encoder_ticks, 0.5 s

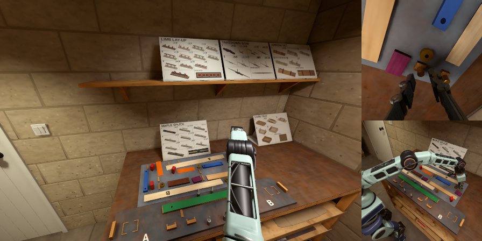R joints 32 67 -9 43 3 51 15, 658 -467 63, 23 -27 -94, 77 64 0, 31. Torso joints 418. Base. Camera 10 113 691, 90 -21 -39, -23 -97 0
2409,2805,1949,2532,2085,2629,2215,31,418,0,0,2048

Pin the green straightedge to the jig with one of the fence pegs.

2410,2814,1950,2543,2086,2608,2215,31,418,0,0,2048
